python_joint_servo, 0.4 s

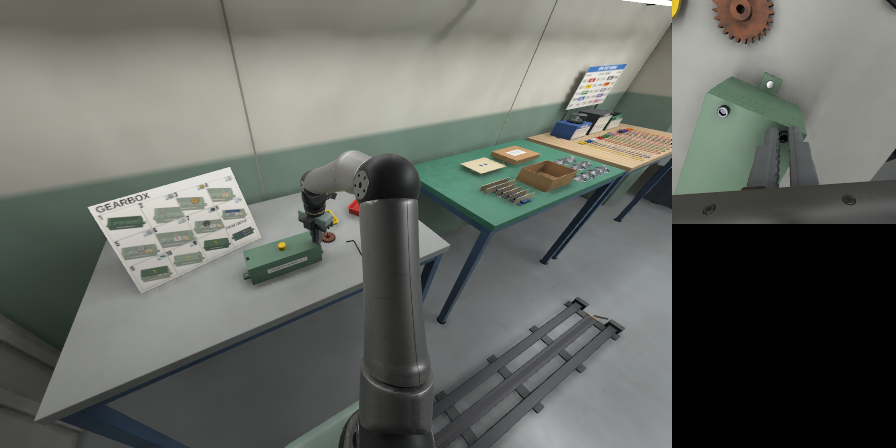R joints 28 35 25 90 -16 59 -118, 592 -102 93, 0 1 -100, -87 -50 0, 8. Torso joints 488. Base. Camera 10 112 652, 70 -35 -62, -45 -90 0
arm.servo_j([0.496, 0.610, 0.444, 1.566, -0.282, 1.031, -2.067])
arm.gripper.move(0.008)
torso.move(0.488)
base.move(0.000, 0.000, 0.000)

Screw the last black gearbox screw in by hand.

arm.servo_j([0.341, 0.579, 0.221, 1.569, -0.140, 1.007, -1.210])
arm.gripper.move(0.000)
